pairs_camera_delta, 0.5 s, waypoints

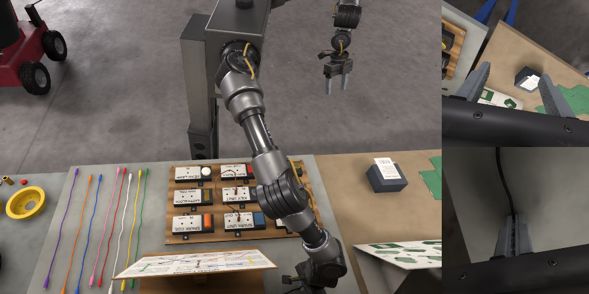R 283 484 916, -1 62 79, -27 -76 59, 3. L 497 -251 1151, 13 83 55, 92 -31 25, 70. Base. Camera 1032, 0 -62 -79

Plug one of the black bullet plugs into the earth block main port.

R: position x=+73 y=-100 z=-127 rotation rx=-3.8 ry=+0.7 rz=-14.4 grip=-3 | L: position x=+0 y=+0 z=+0 grip=-1 | base forward=+0 left=+0 turn_left=+0.0
